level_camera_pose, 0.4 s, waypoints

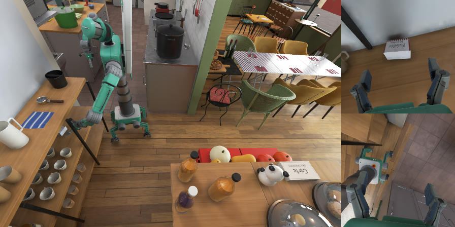R -790 930 1479, 1 100 0, -25 0 97, 116. L -889 1261 829, -85 53 -1, -2 -1 100, 116. Base. Camera 1327, 7 75 66, 100 -9 0
R303733620501600500475500597116 L278815457415553499498499600116 B500500500

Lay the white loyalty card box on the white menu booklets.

R302733620501600500475500597116 L254827456416554501502500600116 B500498500
